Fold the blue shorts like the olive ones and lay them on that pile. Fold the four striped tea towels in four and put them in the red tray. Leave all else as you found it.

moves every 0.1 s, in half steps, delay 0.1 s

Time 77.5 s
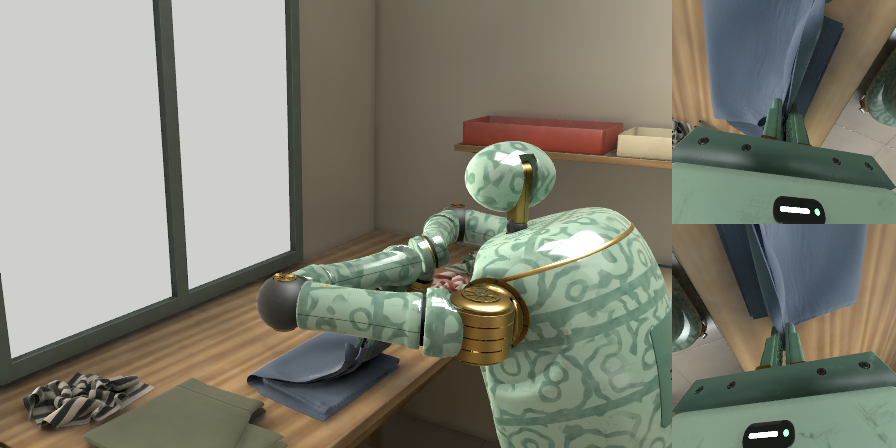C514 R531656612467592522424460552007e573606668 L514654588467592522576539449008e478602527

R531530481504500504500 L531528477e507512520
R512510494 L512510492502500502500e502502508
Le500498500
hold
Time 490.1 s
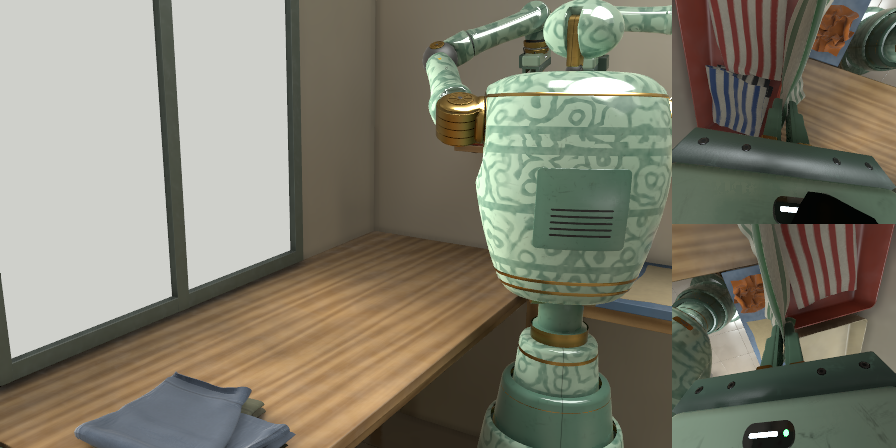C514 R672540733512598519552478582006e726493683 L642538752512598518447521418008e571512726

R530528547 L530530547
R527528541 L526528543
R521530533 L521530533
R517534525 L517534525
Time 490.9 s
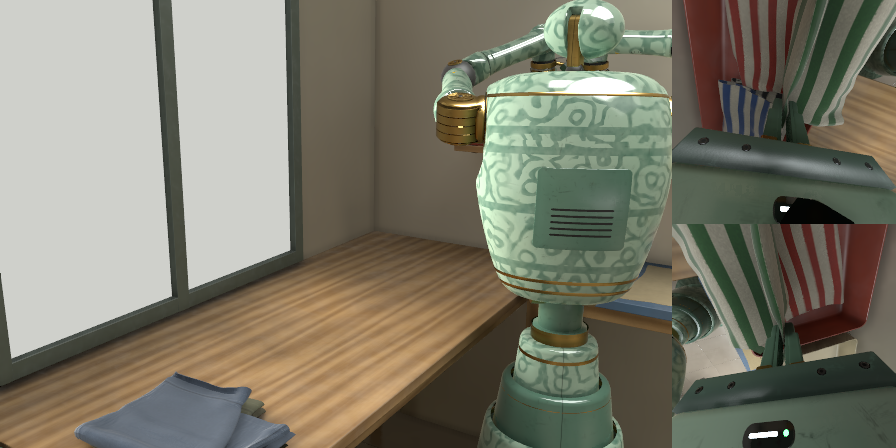C514 R682554748512597519552478582006e730506690 L652552767512597519447522418008e583523729

R513534522504500498500 L515534519504500498500
R513532520504500498500 L513530520506500498500
R511530518506500498500 L511530518506500498500
R511528516506500498500 L511528516506500498500
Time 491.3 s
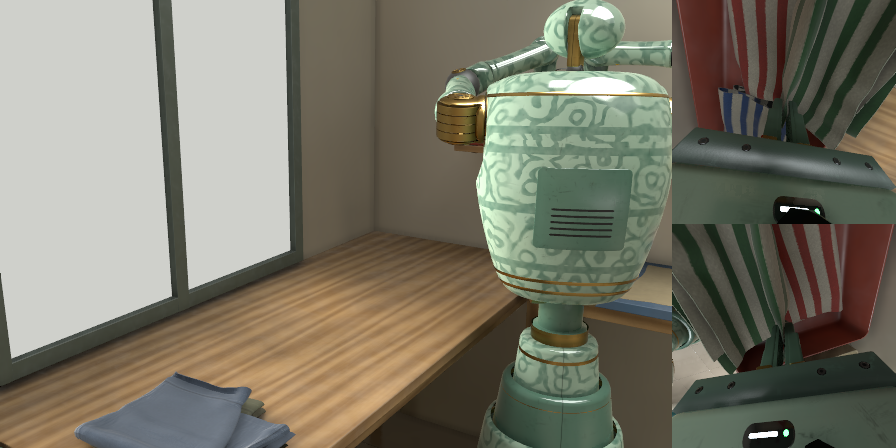C514 R685562753513597521552475582006e731511693 L655560771513597521448525418008e586529729

R506518510 L508518510504500498500
R502506502
hold
hold
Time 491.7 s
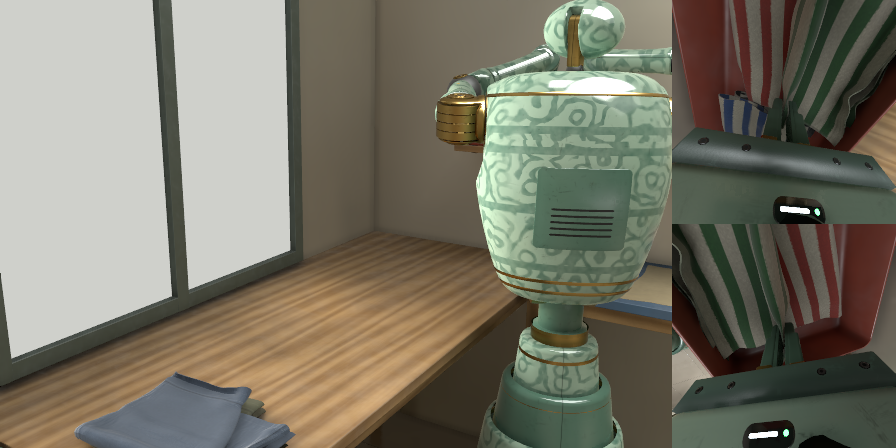C514 R686566755514596523552473581006e732514693 L657564774514596523448527419008e587532730

hold
R506500508502500498500 L504500510502500498500
R511502518504500496500 L509502518504500496500
R513504522506500496500 L513504520506500496500
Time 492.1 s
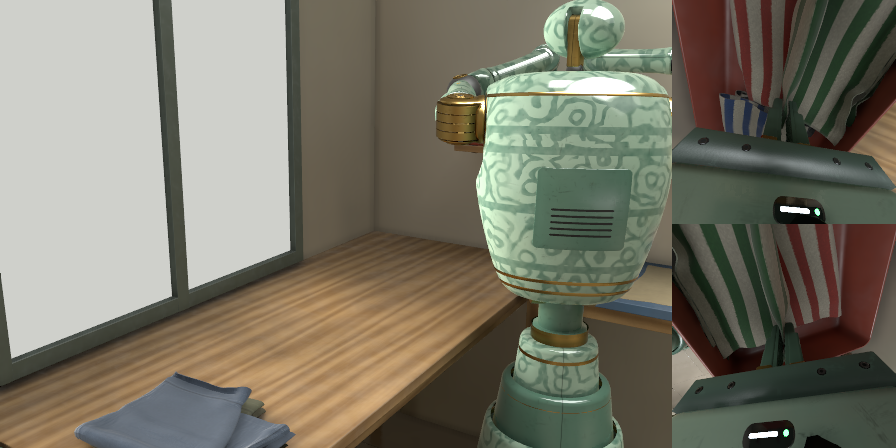C514 R687566755515596524552472581006e732514693 L657564775515596524448528419008e587532730

R513504520506500496500 L515504519506500498500
R513504520506500498500 L515504519506500498500
R515504519506500498500 L515504519506500496500
R515502521506500496500 L513502522506500496500
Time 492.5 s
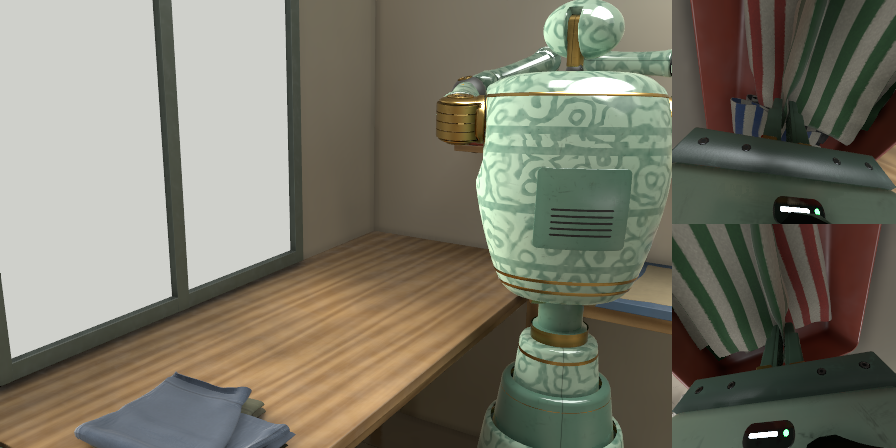C514 R689567760517595527551468580006e732516694 L660565779517595527449532420008e590533729

R513500522 L513500522506500496500
R513500522504500498500 L515500521506500498500
R515500521506500498500 L515500521506500498500
R515500521506500498500 L515500521
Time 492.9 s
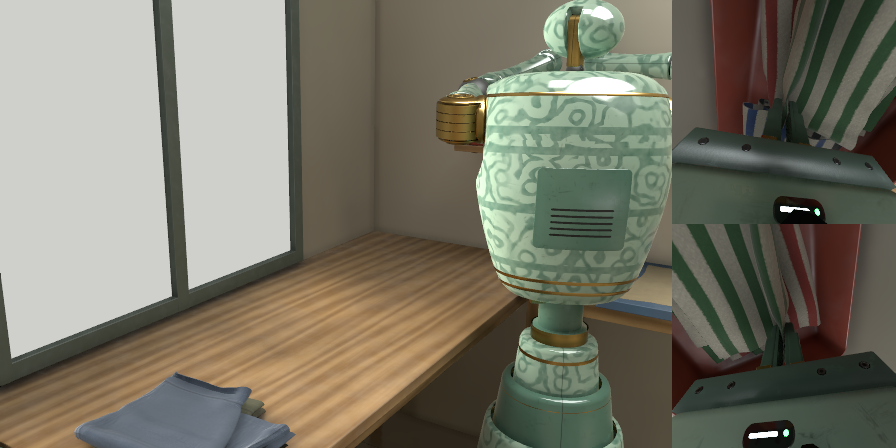C514 R692567765519593530550464579006e731518695 L663566784519593530450536421008e594534728

R513500520504500498500 L513500520504500498500
R506500512 L506498512504500498500
L502498504
R500498498
